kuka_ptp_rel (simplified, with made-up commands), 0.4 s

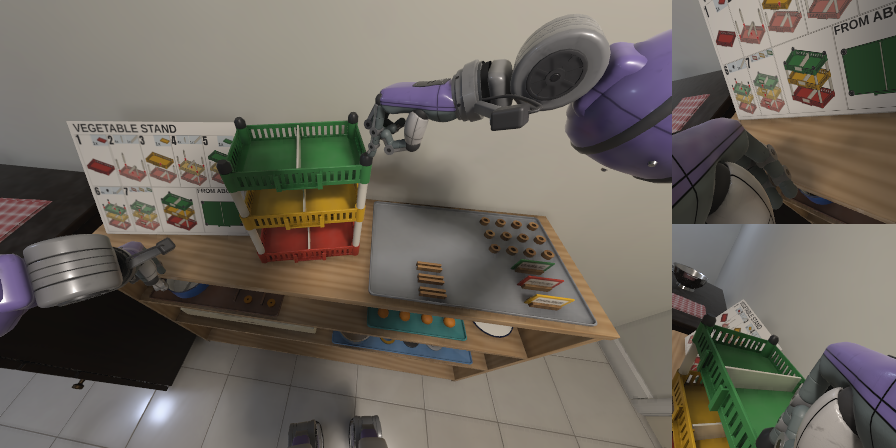R joints 93 65 -69 122 90 -44 9, 440 -95 317, 16 34 -93, 60 71 36, 0, tips 21 44 81, 17 48 125, 6 43 75, -10 40 66. L joints 101 83 -117 136 31 -79 107, 349 345 96, 0 0 -100, -77 -64 0, 26, tips 15 -26 124, 23 -68 125, 6 -67 126, -10 -40 66. Torso joints 516. Base. Head -4 50. Camera 105 -6 528, 64 -5 -76, -7 -100 0

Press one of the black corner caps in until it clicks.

R: PTP_REL {A1 2.86, A2 -2.72, A3 1.94, A4 -3.83, A5 3.36, A6 -4.00, A7 -1.22}
R: SET_index({index_x -1.0, index_y 0.7, index_z 0.5})
L: PTP_REL {A1 -0.10, A2 0.24, A3 -0.11, A4 0.22, A5 -0.23, A6 0.03, A7 0.07}
L: GRIP(26.2)
